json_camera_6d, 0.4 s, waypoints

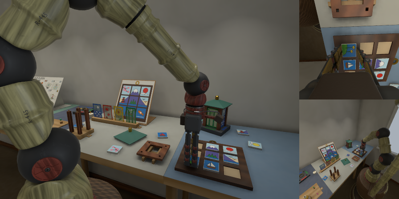R 161 216 584, 2 97 25, 39 -24 89, 51. Base. Camera 1210, -2 -97 -24
{"arm": {"position": [0.161, 0.216, 0.584], "rotation": [-0.920, -0.079, 0.385, 0.392, -0.236, 0.889], "gripper": 0.051}, "base": [0.000, 0.000, 0.000]}

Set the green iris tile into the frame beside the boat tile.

{"arm": {"position": [0.162, 0.222, 0.585], "rotation": [-0.920, -0.078, 0.385, 0.392, -0.237, 0.889], "gripper": 0.061}, "base": [0.000, 0.000, 0.000]}
